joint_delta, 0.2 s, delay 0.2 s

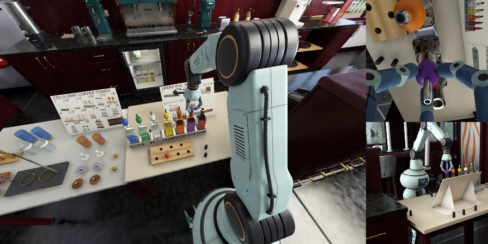R joints 9 26 95 1 54 43, 507 -82 1028, 0 0 -100, 60 -80 0, 29, tips 0 -21 145, 19 12 145, -20 12 145. Torso joints 305. Base. Camera 40 179 1552, 58 -26 -77, -41 -91 0

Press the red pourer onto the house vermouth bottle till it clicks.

R497465481499554505511t500493501i505502501m495503501 B500500500
